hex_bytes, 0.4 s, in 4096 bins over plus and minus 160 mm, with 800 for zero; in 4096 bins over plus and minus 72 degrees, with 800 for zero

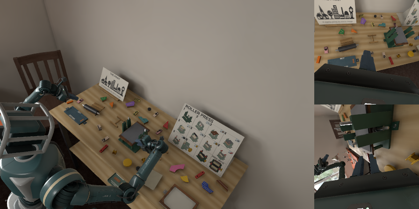R -59 1172 866, -66 54 52, 47 84 -28, 18. L -466 1020 1085, 62 71 33, 47 0 -88, 0. Base. Camera 1298, 3 69 72, 100 -5 0

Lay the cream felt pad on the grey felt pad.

66D8E86F369081B626D6D800800800800800800FFF800800800
